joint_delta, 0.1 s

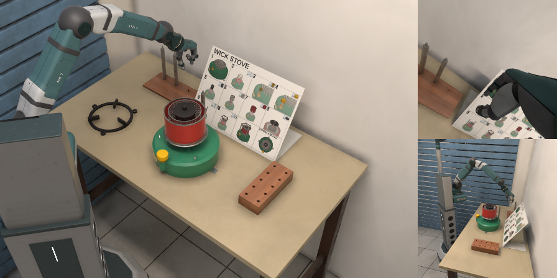R joints 57 33 92 17 0, 430 -533 241, 2 -3 -100, 55 -83 3, 16, tips 15 25 124, 16 68 125, 7 44 74. Torso joints 667. Base. Camera -1178 -327 1427, 70 -13 -70, -18 -98 0

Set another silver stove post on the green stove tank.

R454549439509502501t500500500i500500500m500499499 B500500500
